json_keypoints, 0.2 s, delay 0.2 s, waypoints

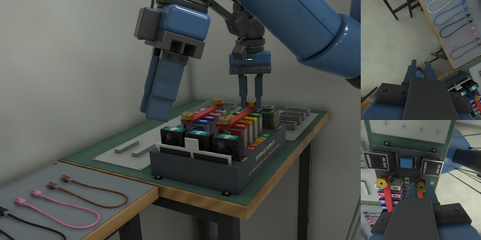R 381 49 129, -1 0 -100, -95 -30 1, 24. L 321 504 238, 22 26 -94, 77 -64 0, 25. Base. Camera 48 850 352, 54 -79 -29, -84 -55 -7
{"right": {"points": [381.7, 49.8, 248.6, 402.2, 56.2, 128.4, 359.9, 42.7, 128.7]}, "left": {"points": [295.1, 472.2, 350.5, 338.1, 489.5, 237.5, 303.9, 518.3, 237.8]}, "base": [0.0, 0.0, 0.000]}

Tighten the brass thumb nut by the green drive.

{"right": {"points": [382.5, 48.8, 249.6, 406.5, 37.4, 129.5, 358.0, 59.9, 129.6]}, "left": {"points": [295.3, 472.5, 350.3, 338.4, 489.5, 237.4, 303.8, 518.0, 237.4]}, "base": [-0.3, 0.2, 0.000]}
